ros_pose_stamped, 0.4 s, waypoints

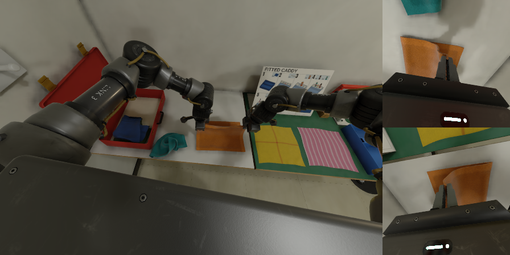R 566 -226 914, 26 4 -97, -96 -13 -26, 6. L 530 37 913, 26 3 -97, 96 13 26, 4. Base. Head 10 58. Camera 118 12 1544, 52 9 -85, 17 -98 0
right_pose: {position: {x: 0.5660, y: -0.2259, z: 0.9137}, orientation: {x: -0.748, y: 0.651, z: -0.086, w: 0.099}}
right_gripper: {position: 0.0063}
left_pose: {position: {x: 0.5302, y: 0.0372, z: 0.9133}, orientation: {x: 0.651, y: 0.747, z: 0.099, w: 0.087}}
left_gripper: {position: 0.0041}
base: {forward: 0.0000, left: 0.0000, turn_left: 0.000}
head: {pan: 0.175, tilt: 1.013}

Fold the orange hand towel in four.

right_pose: {position: {x: 0.5657, y: -0.2260, z: 0.9131}, orientation: {x: -0.748, y: 0.651, z: -0.086, w: 0.097}}
right_gripper: {position: 0.0076}
left_pose: {position: {x: 0.5297, y: 0.0377, z: 0.9132}, orientation: {x: 0.651, y: 0.748, z: 0.098, w: 0.085}}
left_gripper: {position: 0.0023}
